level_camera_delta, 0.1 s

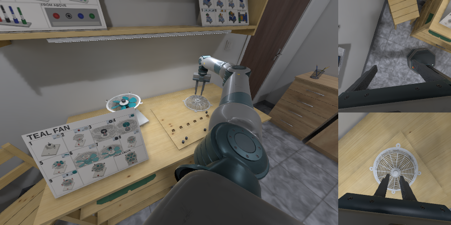R 251 492 839, 0 100 0, 95 0 -32, 37. L -569 218 -340, 0 100 0, 56 0 83, 128. Base. Head -56 40. Camera 604, 0 64 76, 100 0 0

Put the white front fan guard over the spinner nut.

R504514502500495499500 L500500500500500500500 B500500500
